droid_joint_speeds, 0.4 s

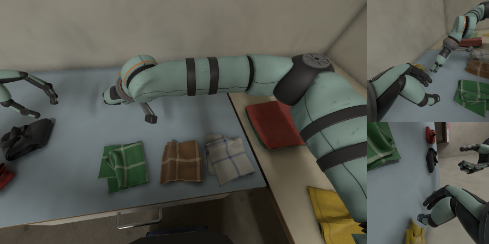R joints 105 29 -77 94 70 -56 15, 561 141 219, 59 0 -81, -1 100 0, 21, tips 13 24 104, 18 56 105, 3 57 105. L joints 67 107 -48 112 158 -59 5, 474 282 301, -25 -44 -87, -84 54 -3, 30, tips 13 -18 105, 18 -60 106, 4 -61 105. Torso joints 127. Base. Head -5 38. Camera 227 -6 566, 57 -7 -82, -8 -100 3

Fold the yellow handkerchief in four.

[-0.10, -0.21, -0.04, -0.48, -0.20, 0.26, -0.31, 0.73, 0.000, 0.000, 0.000, 0.000, 0.000, 0.000, 0.000, 0.000, 0.000, -0.01, 0.02, -0.01, -0.08, 0.14, 0.02, 0.14, 0.66, 0.000, -0.003, 0.000, 0.000, 0.000, 0.000, 0.000, 0.002, 0.000, 0.000, 0.000, 0.000, 0.000, 0.00, 0.00]
